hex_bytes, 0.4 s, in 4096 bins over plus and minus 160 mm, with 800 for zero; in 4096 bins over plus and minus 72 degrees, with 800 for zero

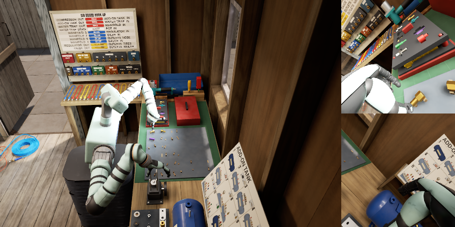R -84 1000 831, 0 100 0, 100 0 6, 81, tips 13 -10 103, 18 89 104, 3 90 105. L -178 1287 1544, 0 100 1, 45 1 -89, 25, tips 13 -14 104, 13 -65 105, 6 -37 63. Base. Camera 1359, -1 60 80, 100 2 0

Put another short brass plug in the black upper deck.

8067FC7FC8008008000008008008008008008008008008007F38128AC7FC7FF7FAB21800800800800800800800800800800800800
